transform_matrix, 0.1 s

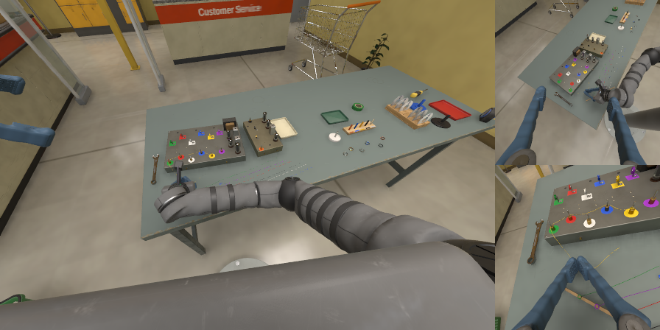R 476 208 35, 73 19 -66, 15 -98 -11, 0. L 378 329 451, 53 -43 -73, -79 -57 -24, 124. Camera 93 -9 618, 59 -7 -80, -12 -99 0
right matrix: 0.669 0.154 0.727 0.476 0.021 -0.982 0.189 0.208 0.743 -0.111 -0.660 0.035; gripper: 0.000
left matrix: 0.317 -0.786 0.531 0.378 -0.701 -0.571 -0.427 0.329 0.639 -0.237 -0.732 0.451; gripper: 0.124

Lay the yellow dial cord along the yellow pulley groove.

right matrix: 0.642 0.079 0.763 0.489 0.046 -0.997 0.064 0.227 0.765 -0.006 -0.644 0.050; gripper: 0.040
left matrix: 0.316 -0.786 0.532 0.378 -0.701 -0.571 -0.428 0.329 0.640 -0.237 -0.731 0.451
